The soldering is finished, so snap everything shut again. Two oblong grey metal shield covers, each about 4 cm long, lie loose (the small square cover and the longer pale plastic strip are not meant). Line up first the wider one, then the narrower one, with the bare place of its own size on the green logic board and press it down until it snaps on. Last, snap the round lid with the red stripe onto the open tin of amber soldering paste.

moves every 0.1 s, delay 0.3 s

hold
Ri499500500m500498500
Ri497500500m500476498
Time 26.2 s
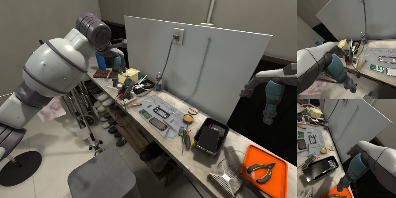C537 R595572338499600500508500600119t521486652i530630654m506630655e663568235 L464573395501600500491500400119t522514652i530370654m506370654e386579306

Ri494500500m501446482
Ri493500499m502433454
Rm502451448
Rm502478462
hold
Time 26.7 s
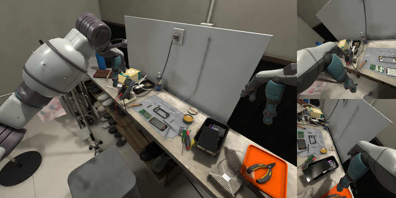C537 R595572338499600500508500600095t521486652i524628654m507576635e663568235 L464573395501600500491500400119t522514652i530370654m506370654e386579306

Rm501498492
Ri499499500m500500494
R493504504500503500500t500503501i499496500 L496500498
R481510511500507500500t500507501i500493500 L490500494
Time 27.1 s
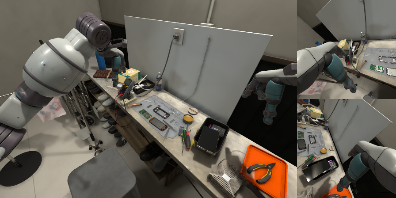C537 R595572338499600500508500600083t521486652i522625654m509554597e663568235 L464573395501600500491500400119t522514652i530370654m506370654e386579306

R469515518500512500500t500510501i500493499 L484501490
R461519523500515499500t500511501i500493499 L480501488
R457521524500516499500t500510500i500493499e473508552 L477501486
R456522525500517499500t500510500i500492500e478492549 L476499485
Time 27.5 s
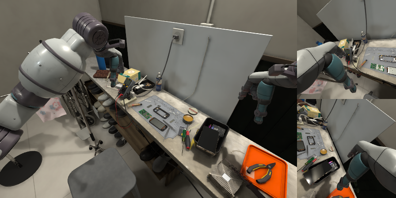C537 R586576344499600500521500598069t522495653i522615655m508554593e658573245 L459573392500600500491500400119t522514652i530370654m506370654e382579304

R457521524501517499500t500511500i500490496e477485548 L474499483
R457522524501516500500t500510499i501489491e474484547 L473500483
R457522525500516500500t500510493i502490485e471481548 L474501484
R458522525500517500500t502510486i503491484e467479548 L475500484
